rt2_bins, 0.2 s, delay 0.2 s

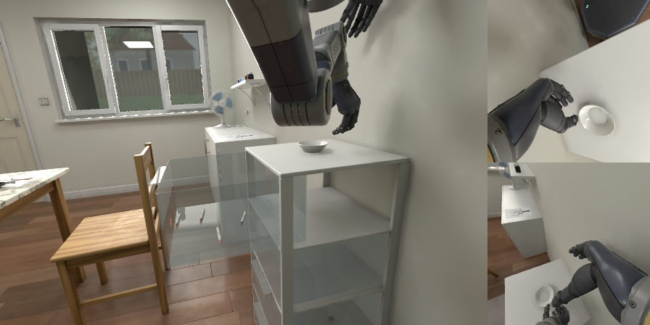R 552 -239 595, 29 37 -88, 73 -68 -5, 96, tips 15 -12 123, 21 106 124, 4 106 125, -13 107 122, -28 104 102. L 506 -174 308, 66 -5 -75, 68 45 57, 28, tips 15 -25 124, 22 -68 125, 4 -68 125, -12 -66 121, -27 -69 109. Camera -121 238 389, 95 -20 -25, -22 -97 -5

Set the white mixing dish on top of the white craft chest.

0 128 128 128 128 128 128 0 128 128 128 128 128 128 128 128 128 128 128 128 128 128 128 124 131 135 128 128 128 180 128 128 128 128 128 128 128 128 128 128 128 128 128 128 128
